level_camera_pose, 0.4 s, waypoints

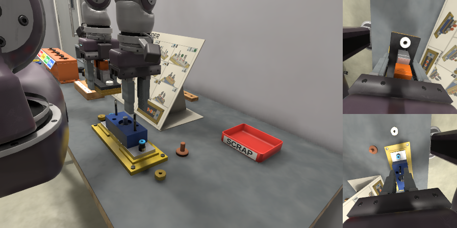R -69 185 436, -1 100 1, -79 0 -61, 24. L -188 184 585, -1 100 0, 79 0 62, 56. Base. Camera 317, 3 42 91, 100 -6 0
R483546359499600501421500439024 L453546396499600500579500562056 B500500500

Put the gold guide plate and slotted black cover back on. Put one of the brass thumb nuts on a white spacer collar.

R496554341500600500421500439033 L457546391499600500579500562046
